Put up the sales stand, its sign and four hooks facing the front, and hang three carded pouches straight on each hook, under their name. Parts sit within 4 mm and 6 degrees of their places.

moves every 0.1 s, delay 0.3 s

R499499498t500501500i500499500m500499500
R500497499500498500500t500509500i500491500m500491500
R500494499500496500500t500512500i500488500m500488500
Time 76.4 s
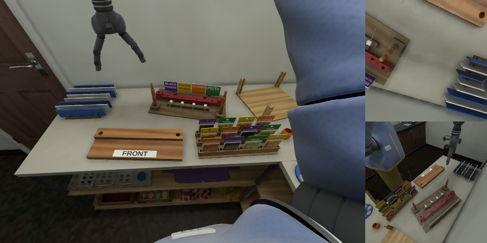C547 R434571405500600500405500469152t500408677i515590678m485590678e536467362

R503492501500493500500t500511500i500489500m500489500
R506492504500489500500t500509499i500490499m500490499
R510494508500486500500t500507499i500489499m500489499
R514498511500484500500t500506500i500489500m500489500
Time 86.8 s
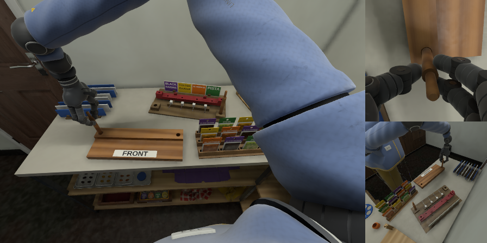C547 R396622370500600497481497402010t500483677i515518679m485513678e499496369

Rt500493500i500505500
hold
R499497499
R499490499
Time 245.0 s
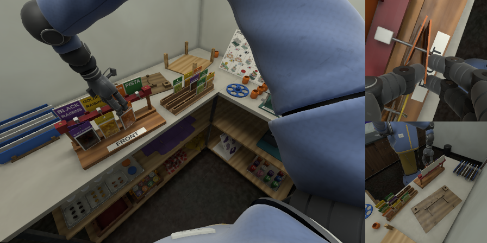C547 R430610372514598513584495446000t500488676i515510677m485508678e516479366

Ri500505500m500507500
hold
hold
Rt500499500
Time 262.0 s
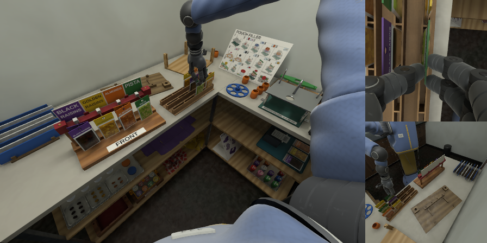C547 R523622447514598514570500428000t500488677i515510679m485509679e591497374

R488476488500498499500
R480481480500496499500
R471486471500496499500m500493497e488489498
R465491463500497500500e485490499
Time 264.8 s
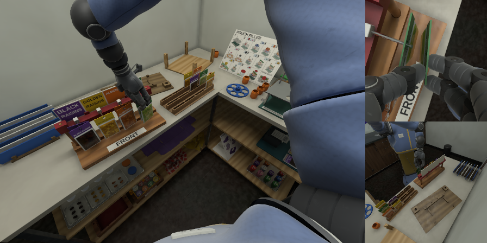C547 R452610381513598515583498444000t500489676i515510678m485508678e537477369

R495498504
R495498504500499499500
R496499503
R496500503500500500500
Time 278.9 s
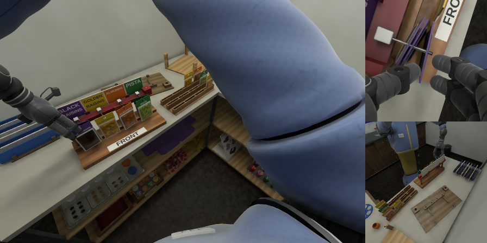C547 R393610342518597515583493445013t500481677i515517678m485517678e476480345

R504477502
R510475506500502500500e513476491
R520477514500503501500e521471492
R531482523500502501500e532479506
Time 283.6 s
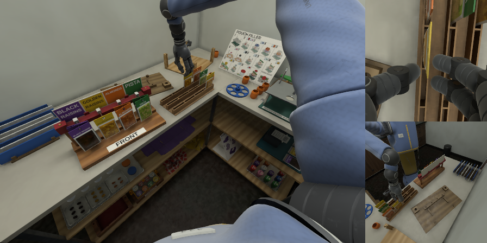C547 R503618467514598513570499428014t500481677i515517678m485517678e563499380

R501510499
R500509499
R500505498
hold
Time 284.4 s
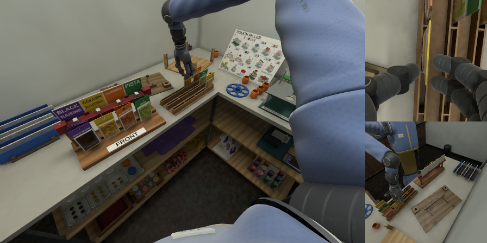C547 R504623467514598514570500428014t500481677i515517678m485517678e565502381

Rt500505500i500495500m500495500
Rt500505500i500495500m500494500
Rt500505500i500495500m500494500
Rt500505500i500495500m500495500
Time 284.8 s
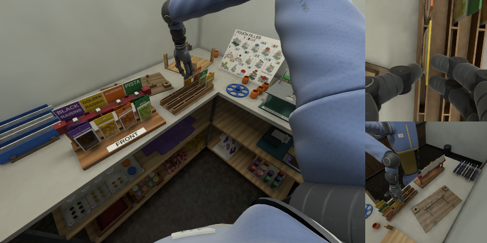C547 R504623467514598514570500428007t500485677i515514678m485514678e564502381

R499497498t500501499i500499499m500498499
R499489498t500504498i500497498m500496498
R500479499t500508496i500494497m500494497
R500473499m500494497
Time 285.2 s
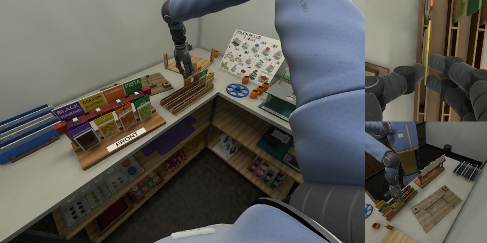C547 R504623467514598514570500428000t500488677i515510679m485510679e564502381

R498471496t500509496i500493497m500493497
R493473487500498500500
R488476476500497500500
R483479465500498499500i500494498
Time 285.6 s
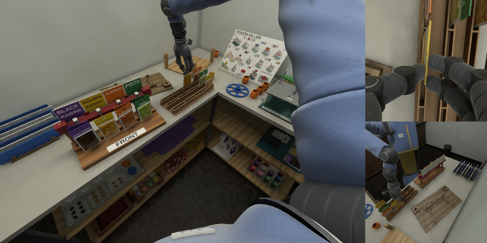C547 R504614467514598514570500428000t500489676i515510678m485509678e565498380

R478484456500498499500e499486493
R475488451499498500500e499487493
R475492449499498500500
R475494449
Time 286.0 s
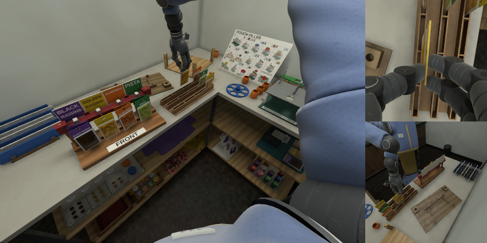C547 R498605455514598515572500431000t500489676i515510678m485509678e567491376

R474496450499499499500
R473497451499498500500
R473499451499498500500e488494498
R473499450e481486494
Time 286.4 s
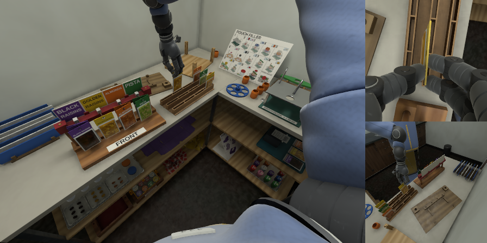C547 R487602434514598516574500433000t500489676i515510678m485509678e568485373

R472500450499499500500e475481491
R471501450e476487493
R472502451499499500500e477495497
R472503453499498500500
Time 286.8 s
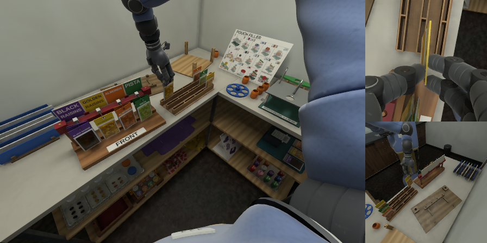C547 R475602413514598516576500435000t500489676i515510678m485509678e562480371

R470502454
R469503453499499500500
R468504453499499500500e468501498
R466504454499498500500e465501497
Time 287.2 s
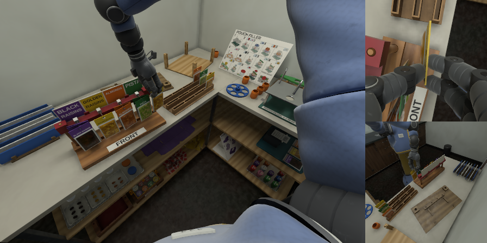C547 R463603393514598516577500436000t500489676i515510678m485509678e551475369

R465504455499498500500e463503497
R465505457499498500500e461504496
R464505459e460505494
R461505461499498500500e457506492
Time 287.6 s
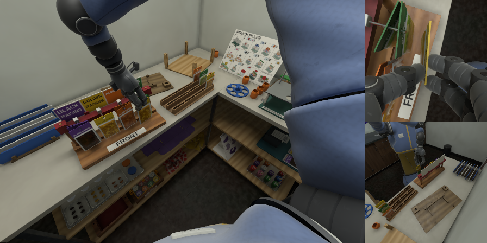C547 R449605373513598516579499438000t500489676i515510678m485509678e537474367

R459505465499497500500
R459505473500497500500
R461505482500498500500
R470503495500498500500
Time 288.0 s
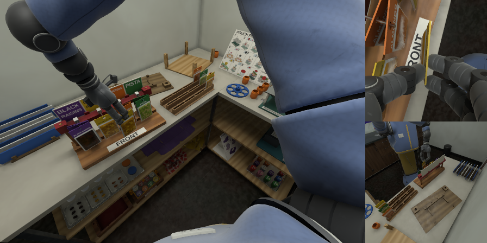C547 R432608356514598516580498440000t500489676i515510678m485509678e518475364

R480500504500498501500
R491499505
hold
R500499499
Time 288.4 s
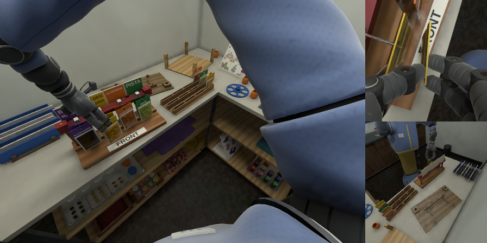C547 R418610351514598516582498443000t500489676i515510678m485509678e502478360

hold
Re498498498
R498499501500499498500e494495493
R496498503500499497500e489493489
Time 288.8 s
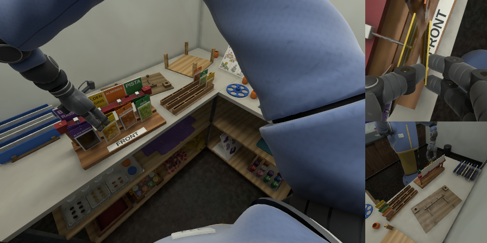C547 R416610352513598516583499444000t500489676i515510678m485509678e500479360

R494499504500499497500e487492487
R494499505500499498500e487492488
R496499505500499498500
R496498504
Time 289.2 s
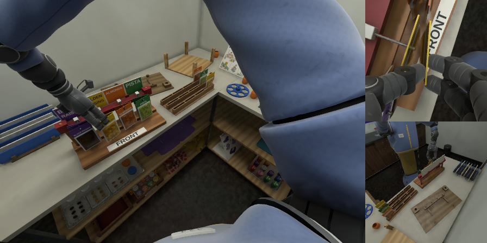C547 R415610353515598516583496445000t500489676i515510678m485509678e498476357

R496499503
R496499503
R497499502
R497500501
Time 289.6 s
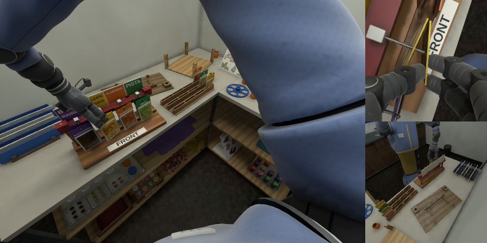C547 R413610356517597516584494445000t500489676i515510678m485509678e494474353

hold
R499499500
hold
hold
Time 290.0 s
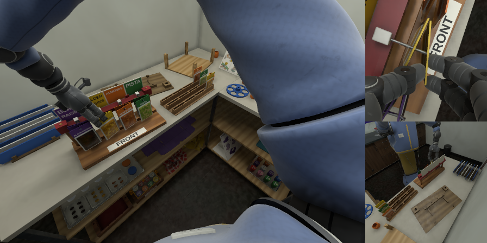C547 R412611357517597516584494445000t500489676i515510678m485509678e493475353

hold
hold
hold
Rt500506497i500495498m500496498
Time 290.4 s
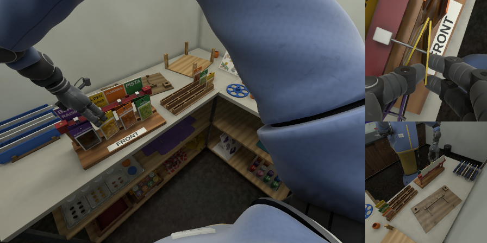C547 R412611357517597516584494445000t500489676i515510678m485509678e493475353

Rt500502499i500499499m500499499
Rt500499500i500501500m500501500
Rt500498500i500502500m500502500
Rt500496500i500503500m500503500
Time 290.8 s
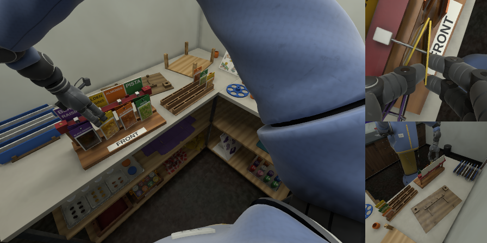C547 R412611357517597516584494445000t500489676i515510678m485509678e493475353

Rt500495500i500505500m500505500
Rt500494500i500506500m500507500
hold
hold
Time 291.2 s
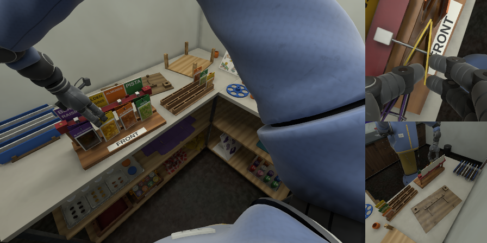C547 R412611357517597516584494445004t500486676i515512678m485511678e493475353

Ri500501500
R499497498
R499488498
R501479500
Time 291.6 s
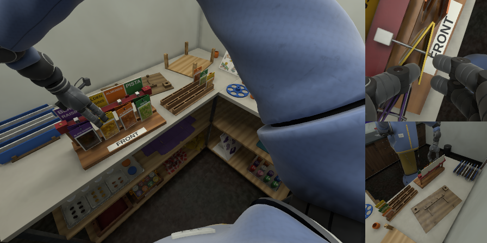C547 R412611357517597516584494445014t500481676i515518678m485517678e493475353

R507476505500502500500
R515479511500503501500
R526483520500503501500e529490507
R535488528500503501500e535492510
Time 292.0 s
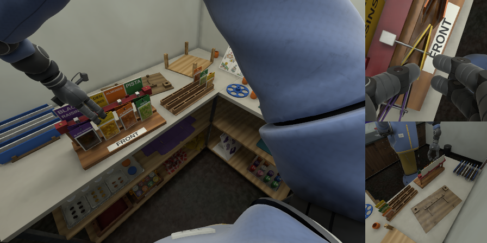C547 R413605358517597516584494445014t500481676i515518678m485518678e495472352

R540493532500503501500
R541496534500503500500
R542498534
R541500533501502500500e538500511
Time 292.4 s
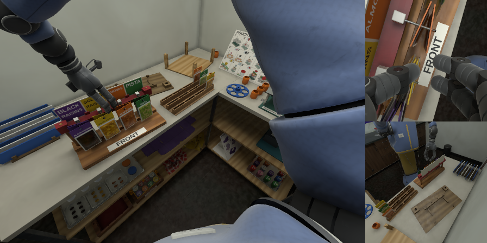C547 R425598368516598515581496441014t500481676i515518678m485518678e508467355

R541501533e537501510
R541501533501502500500e536503510
R541502534e536505509
R540502534500501500500e535505508
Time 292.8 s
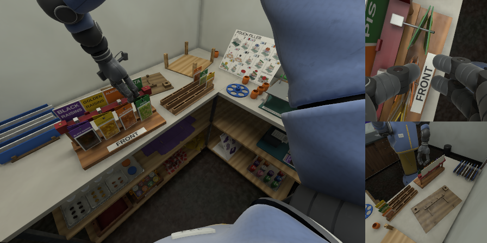C547 R444598383516598515579497439014t500481676i515518678m485518678e526467360

R540502533500502500500e534506508
R541502533e534506507
R541503534501501500500e533507506
R541503534501502500500e531508505
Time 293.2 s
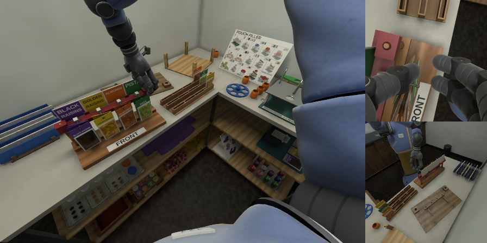C547 R462600398515598514578497437014t500481676i515518678m485518678e542468363

R540503533e529508504
R540502534501501500500e534518510
R540502534501501500500e537524512
R541503534501502500500
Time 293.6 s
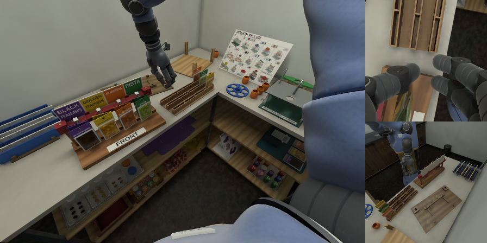C547 R481602414515598514576497435014t500481676i515518678m485518678e558470365

R541503534
R540502533501501500500
R540503533500502500500
R540504534
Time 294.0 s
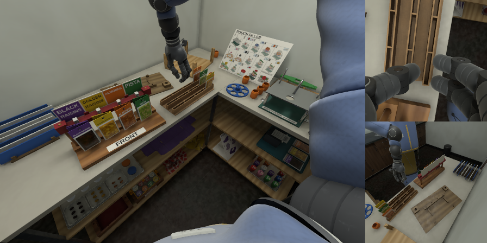C547 R499603429515598514575498433014t500481676i515518678m485518678e573477368

R539504534501501500500e523522507
R539504534502502500500e522524507
R540507534501502500500e516520506
R538509531501502500500e511516505
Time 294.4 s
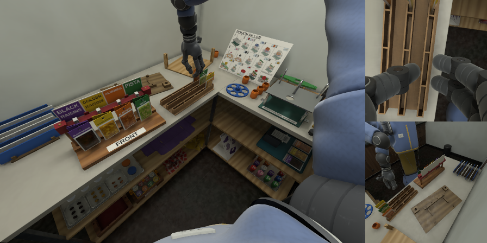C547 R517606445515598513573498432014t500481676i515518678m485518678e583482369

R530512526501502500500e510520507
R523516520501502500500e512530510
R512517511
R504516503501501500500
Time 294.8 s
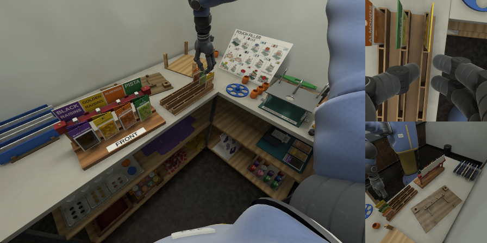C547 R534610459514598513571499430014t500481676i515518678m485518678e591490371

R499508499
R499501497
hold
hold
